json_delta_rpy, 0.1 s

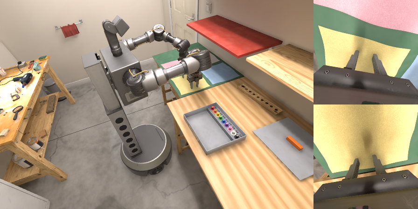R 539 -122 19, -1 0 -100, 99 -15 -1, 40. L 564 47 20, 0 0 -100, 99 -14 0, 40. Base. Camera -57 -968 860, 20 69 -70, 89 -42 -16

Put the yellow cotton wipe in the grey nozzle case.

{"right": {"position": {"x": 0.3, "y": 0.1, "z": -1.4}}, "left": {"position": {"x": 0.1, "y": -0.2, "z": -1.3}}}
